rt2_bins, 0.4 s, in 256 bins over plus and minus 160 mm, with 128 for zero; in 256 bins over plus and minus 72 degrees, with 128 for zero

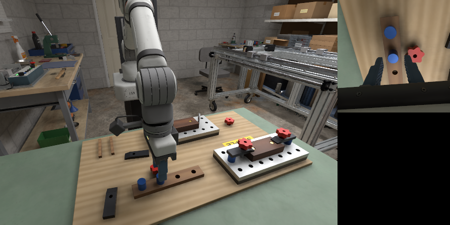R 733 -40 70, 0 0 -100, -100 -5 0, 38. Base. Camera 1048 -112 404, -84 26 -47, 30 95 -1

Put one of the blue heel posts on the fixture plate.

0 129 129 114 128 128 128 166 128 128 128
